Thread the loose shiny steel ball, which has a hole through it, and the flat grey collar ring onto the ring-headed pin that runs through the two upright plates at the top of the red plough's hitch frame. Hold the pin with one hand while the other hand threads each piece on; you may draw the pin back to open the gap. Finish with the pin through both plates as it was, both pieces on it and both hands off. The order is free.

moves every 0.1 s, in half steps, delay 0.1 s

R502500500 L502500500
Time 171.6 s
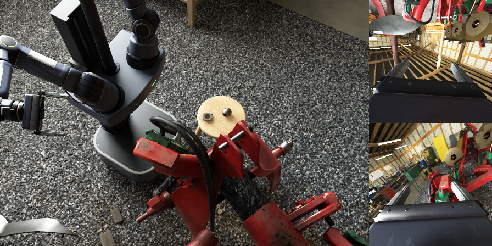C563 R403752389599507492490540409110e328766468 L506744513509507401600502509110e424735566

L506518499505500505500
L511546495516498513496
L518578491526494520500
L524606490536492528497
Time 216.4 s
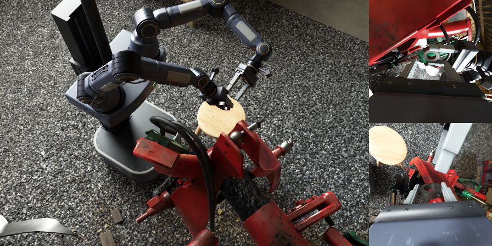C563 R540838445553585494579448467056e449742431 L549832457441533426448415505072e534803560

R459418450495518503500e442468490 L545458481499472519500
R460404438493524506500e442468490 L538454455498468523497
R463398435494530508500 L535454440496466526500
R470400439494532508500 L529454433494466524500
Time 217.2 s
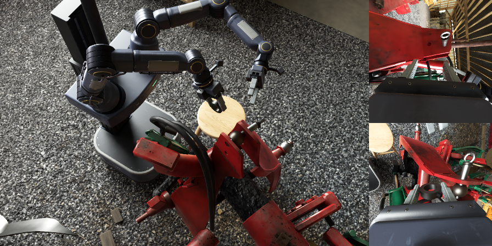C563 R529799422538587470565451442056e430732429 L565814438471512405480402494066e535802556

R512418417496528501500 L521452452490470525500
R516440416496524501500 L518460454491476521500e504510483
R518466423498520499500e539520499 L510470458493484514500
R516494438498512499500 L503484462496490507497
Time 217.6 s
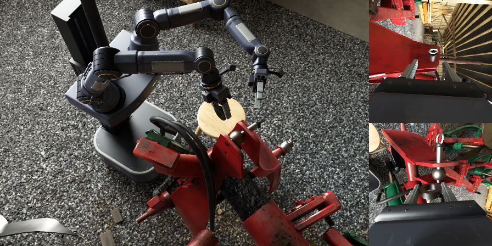C563 R533784405530587462554451431056e435735428 L570805427488502401497400499066e535801553

R513512460498506499500 L498490467497494503500
R508516475 L497496478
R503508489 L496498491500500500500
R498500499 L498498499
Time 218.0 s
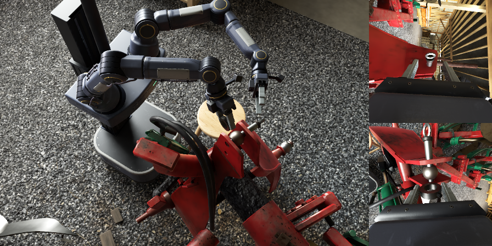C563 R536787397529587460550450429056e440738427 L570803421492500400500400500063e536802549

hold
hold
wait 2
L495500487
L495500472
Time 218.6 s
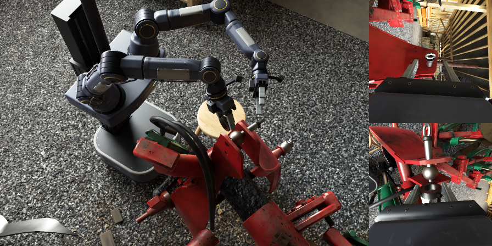C563 R536786397529587460550450430056e440738427 L570803421492500400500400500063e536802548

L494500458
L494500452
L493498454
L492498461
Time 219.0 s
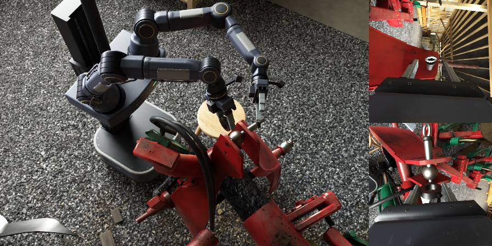C563 R536787397529587460550450430056e440738427 L570804413492500400500400500063e537803541

L495498470
L495498479
L497498486
L496498491500500500460
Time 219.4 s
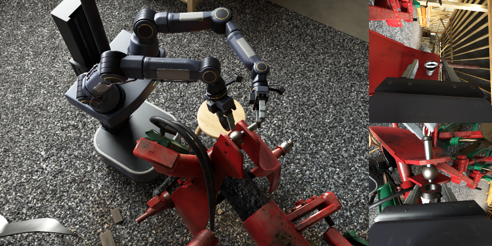C563 R536786397529587460550450430056e440738427 L569804406492500400500400500063e537803535

L497498497500500500460
L498498499500500500460
hold
hold
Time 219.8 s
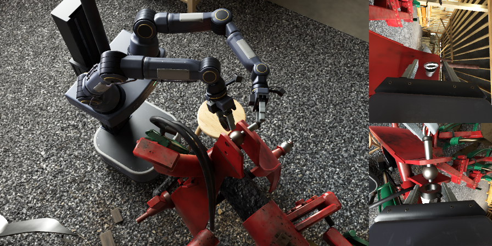C563 R536786397529587460550450430056e440738427 L569804405492500400500400500063e537803533

L496498501500500500460
L496500501500500500463
hold
hold
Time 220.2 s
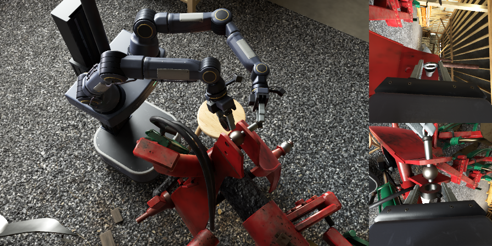C563 R536786397529587460550450430056e440738427 L569803405492500400500400500037e537803533

L501500504
L506500507
L514500513
L520500516
L523498517
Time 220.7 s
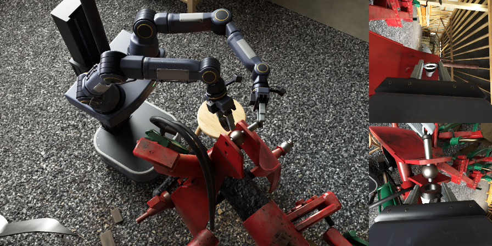C563 R536786397529587460550450429056e440738427 L570804406491500400500400500037e537803533

R498498500 L523498519
L523498519
L521498517
L518498514
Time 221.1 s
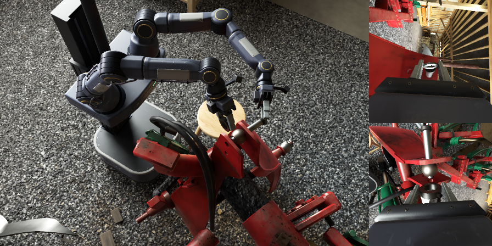C563 R536787397529587460550450430056e440738427 L574804409491500400500400500037e537803534

L514498513
hold
hold
hold
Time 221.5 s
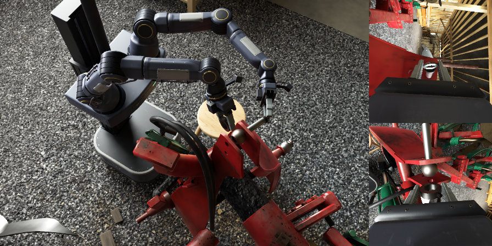C563 R536787397529587460550450430056e440738427 L577804411491500400500400500037e537803534

hold
R501506498
R505516495
R508524490 L500496502
R507526488500502498500
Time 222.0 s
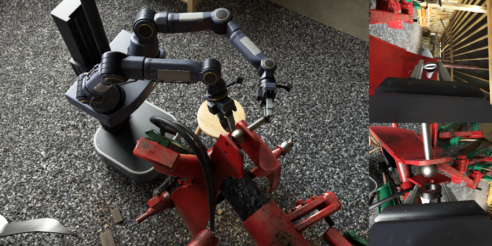C563 R537788396529587460551450430056e441739427 L577804411492500400500400500037e537803534

R507528486
R507526488
R507524488
R506522490
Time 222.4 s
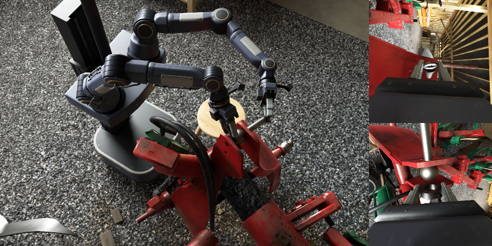C563 R539795393529587459550450429056e443740426 L577804411492500400500400500037e537803534

R503522489
R504520491
R504520491
R504518491
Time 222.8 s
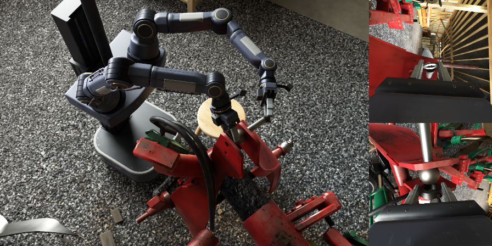C563 R540800391529586459550450429056e445742424 L577804411492500400500400500037e537803534

R504516491
R502514493
R501510496
R501506498
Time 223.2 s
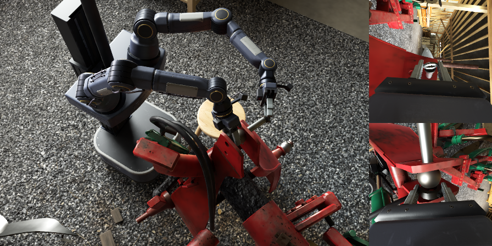C563 R542804389529586459550450429056e447744423 L577804411492500400500400500037e537803534

R500502498
R498500500
hold
hold
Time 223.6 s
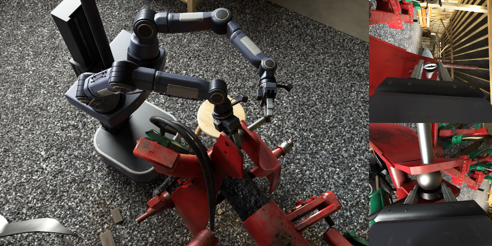C563 R542805388529586459550450429056e447745423 L577804411492500400500400500037e537803534

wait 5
L494498500
L488498495
L483498490
L478498487
R498496500 L478498487
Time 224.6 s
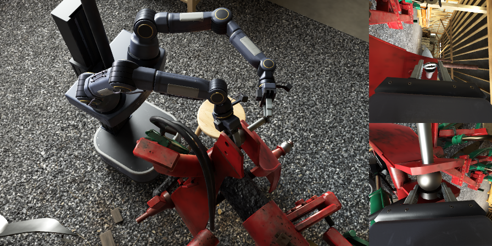C563 R542805388529586459550450429056e447744423 L576804410492500400500400500037e537803534

L481498488
L486498493
R496498501 L491498496
hold
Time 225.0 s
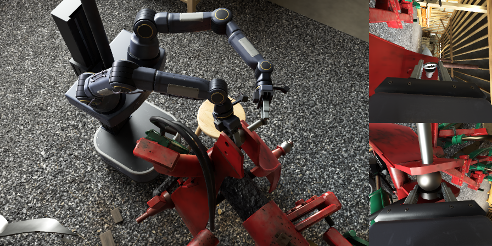C563 R543805388529586459550450429056e448745423 L573804408492500400500400500037e537803534

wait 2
L493498496
L488498495498502500500
L485498491
L485498491
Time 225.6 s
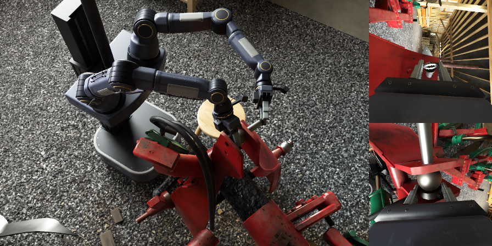C563 R542805388529586459550450429056e447744423 L573804408492499400500400500037e537803534

L485498491
L486498493
L486498493
L486498493
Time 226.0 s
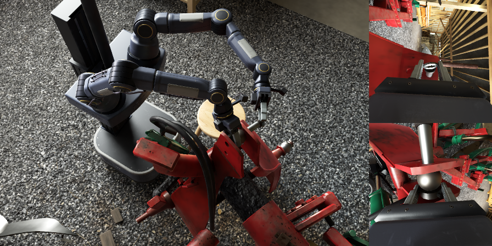C563 R542805388529586459550450429056e447745423 L571804406491499400500400501037e537803533

L488498493
hold
hold
hold
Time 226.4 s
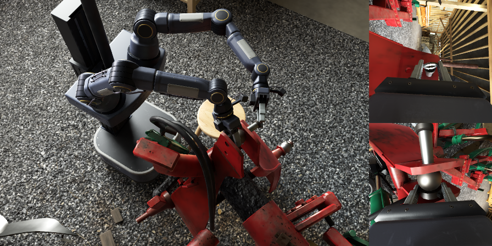C563 R542805388529586459550450429056e447745423 L569804405491499400500400501037e537803533

R498498500502500500512
hold
hold
hold
hold
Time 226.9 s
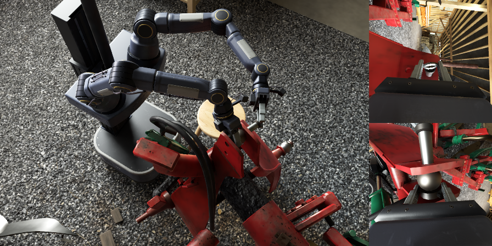C563 R543805388529587460550450429058e448745423 L569804405491499400500400501037e537803533

hold
R494496501
R493490504
R490480509
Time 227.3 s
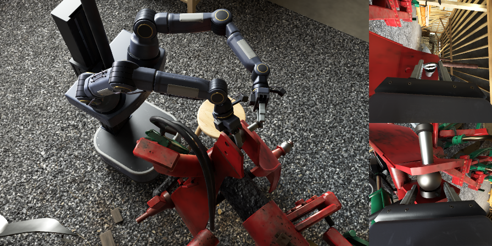C563 R542805389529587460550450429068e447745423 L569803405491499400500400501037e537803533

R487468514
R484456518e487486516
R482448525
R478442528 L493500498
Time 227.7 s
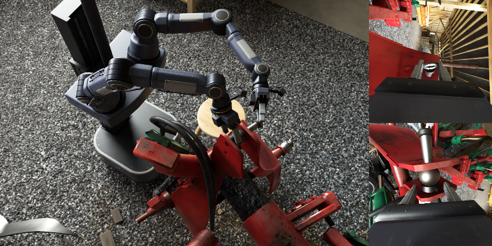C563 R540799391530587460550450429068e445742424 L569803405491499400500400501037e537803533

R476438529 L488500495
R476438527 L484500492
R478442526 L479500489502500500500
R481450523 L476500487
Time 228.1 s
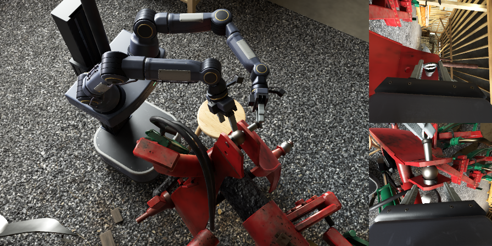C563 R536786397529587460550450429068e440738427 L568803405491499400500400501037e537803533

R484460518 L474500486
R488474511 L476500485
R491482506 L476500485
R493488504 L478498487
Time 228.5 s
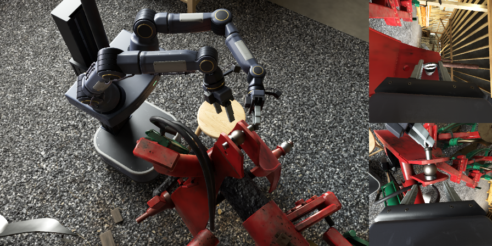C563 R533778401529587460550450429068e438736429 L565803402492499400500400501037e537802532

L481498488501500498500
L485498491
hold
hold
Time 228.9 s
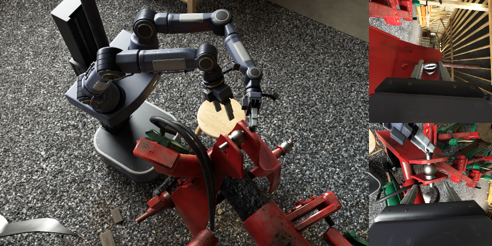C563 R533776402529587460550450429068e437736429 L562803400492500400500400500037e537802532

hold
hold
hold
R496500499
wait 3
L493498498500500500520
hold
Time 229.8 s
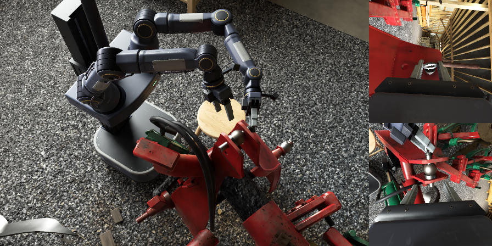C563 R533777402529587460550450429068e437736429 L562803400492500400500400500037e537802532

hold
hold
hold
hold
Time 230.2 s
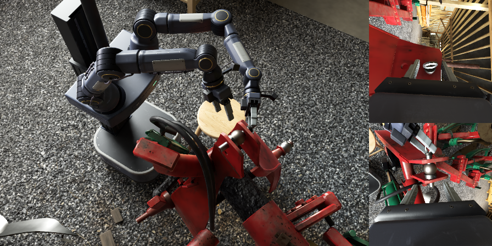C563 R533777402529587460549450429068e437736429 L561803400492500400500400500057e537802531

L500500506
L499498513
L500498527
L502498541
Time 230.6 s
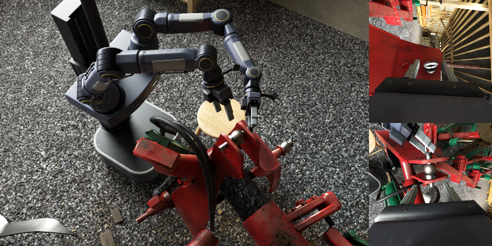C563 R533777402529587460550450429068e437736429 L561803401492500400500400500057e537802533

L501498555
L503498571
L503498580
L503498580
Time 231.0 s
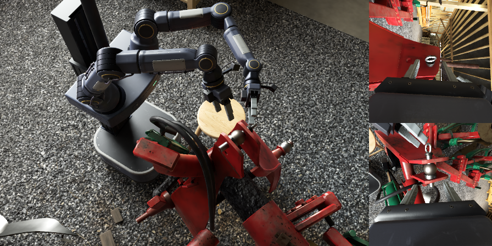C563 R533777402529587460550450429068e437736429 L562803412492500400500400500057e537802543

L502498567
L503498553e492502541
L500498533e494506526
L499498521e496508517
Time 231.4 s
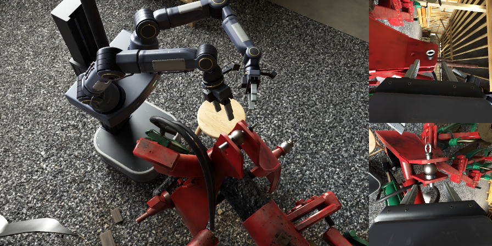C563 R533777402529587460549450429068e437736429 L563803427492500400500400500057e535801556

L497498511e498502509
hold
hold
hold
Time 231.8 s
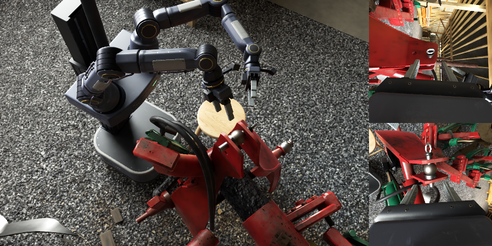C563 R533777402529587460550450429068e437736429 L563803430492500400500400500057e534802559

hold
hold
hold
hold
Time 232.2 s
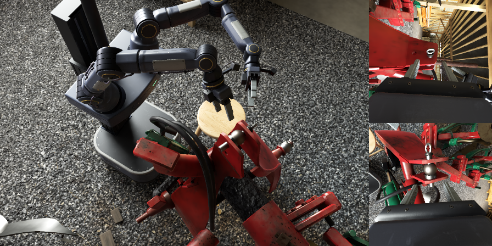C563 R533777402529587460550450429068e437736429 L563803430492500400500400500057e534802559

L498498500
hold
hold
hold
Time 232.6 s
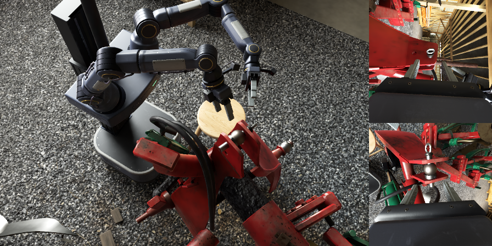C563 R533777402529587460550450429068e437736429 L563803430492500400500400500057e534802559

done
